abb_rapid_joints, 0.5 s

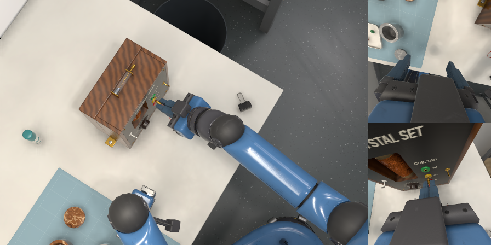R joints -17 19 66 11 -36 -14, 680 -9 106, 69 32 -65, 42 -91 0, 5. L joints -4 9 98 0 -108 34, 487 183 132, 0 0 -100, 50 -87 0, 94. Torso joints 802. Camera 423 102 1315, 16 -11 -98, -54 -84 0
T_ROB_R: MoveAbsJ [-16.7,19.0,66.0,10.8,-36.2,-14.2], vmax, fine, tool0;
T_ROB_R: g_MoveTo 5.5;
T_ROB_L: MoveAbsJ [-4.5,9.4,98.4,0.1,-107.8,34.2], vmax, fine, tool0;
T_ROB_L: g_MoveTo 94.0;
Set_torso [801.5];

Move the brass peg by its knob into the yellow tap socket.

T_ROB_R: MoveAbsJ [-17.0,21.4,62.6,10.7,-35.1,-14.1], vmax, fine, tool0;
T_ROB_R: g_MoveTo 0.0;
T_ROB_L: MoveAbsJ [-4.3,9.7,97.8,0.1,-107.6,34.1], vmax, fine, tool0;
